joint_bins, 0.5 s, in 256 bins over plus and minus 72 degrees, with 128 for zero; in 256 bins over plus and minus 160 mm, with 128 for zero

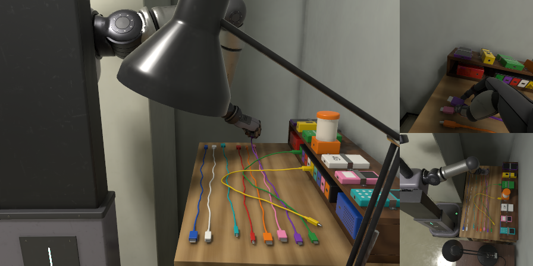R joints 146 69 -30 112 19 58 23, 326 -532 58, 56 -21 -80, -36 -93 0, 5, tips 12 26 105, 13 51 106, 5 36 57, -8 34 51. Torso joints 831. Base. Camera -808 -349 392, 96 1 -28, 0 -100 -1

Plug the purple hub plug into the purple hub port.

136 132 146 140 177 169 141 0 129 135 125 129 122 125 128 128 126 128 129 125 128 128 128 128
